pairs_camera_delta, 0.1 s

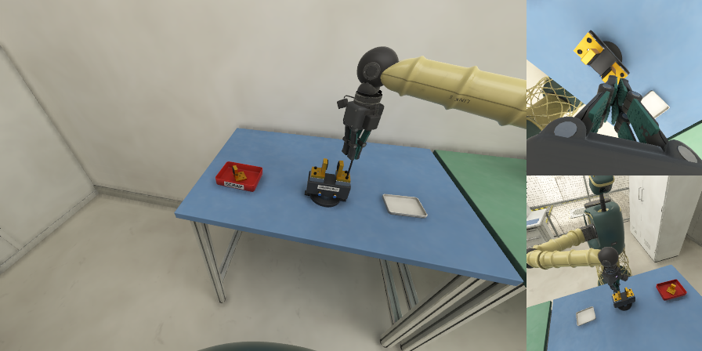R 268 -74 643, 0 78 63, 96 -17 21, 4. Base. Camera 549, 0 -78 -63

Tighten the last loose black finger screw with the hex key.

position x=+0 y=+3 z=+3 rotation rx=+0.0 ry=-0.3 rz=-0.2 grip=-4 | base forward=+0 left=+0 turn_left=+0.0
